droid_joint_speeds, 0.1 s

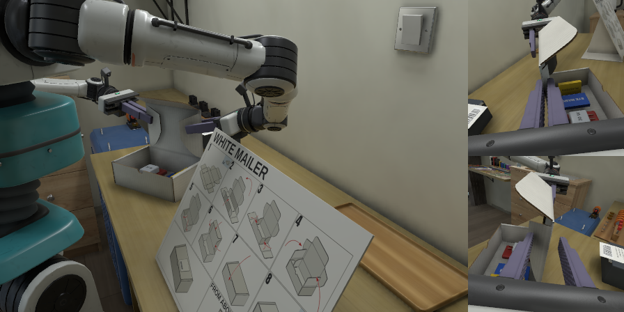R joints 73 44 -107 71 -1 57 -118, 504 -87 168, 0 97 -26, 100 0 0, 44. L joints 45 42 -57 71 138 -66 85, 503 88 169, -1 -97 -26, -100 0 0, 6. Torso joints 404. Base. Camera -289 -738 494, 77 51 -38, 54 -84 -3

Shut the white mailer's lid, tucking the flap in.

[0.05, 0.22, 0.02, -0.02, -0.07, 0.24, 0.05, 0.66, 0.00, 0.00, 0.00, 0.00, 0.00, 0.00, 0.00, 0.95, 0.000, 0.000, 0.000, 0.00]
